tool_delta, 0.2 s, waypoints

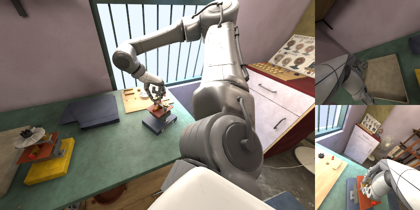R -14 343 493, 2 100 1, 98 -2 18, 11, tips 16 37 133, 27 63 135, 4 67 135, -11 47 60. L -599 222 116, 0 100 0, 81 0 -59, 104, tips 9 10 133, 25 -112 135, 6 -113 135, -11 -113 131. Base. Head -54 38. Camera 497, 0 63 78, 100 0 0

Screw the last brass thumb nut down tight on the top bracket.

R499501499500500500489t504532485i496486493m501481491r500500500 L499501500500500500500 B500500500
